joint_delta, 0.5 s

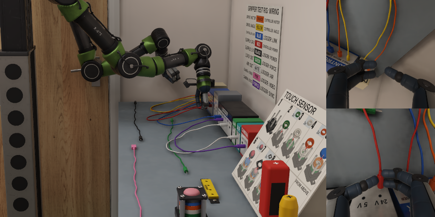R joints -19 35 66 -32 -107 -80, 647 -69 48, 2 14 -99, -3 99 14, 5, tips 0 -12 127, 12 10 130, -12 11 130. L joints -7 10 112 -38 -112 -72, 570 221 113, 43 -6 -90, -30 93 -20, 15, tips 0 16 129, 12 -15 130, -12 -16 131. Torso joints 660. Base. Camera 196 -2003 527, 14 96 -23, 99 -14 1

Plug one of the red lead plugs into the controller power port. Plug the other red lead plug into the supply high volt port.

R505525446506522506495t500507496i500493496m500493496 L500500500500500500501t500500500i500499500m500500500 B500500500
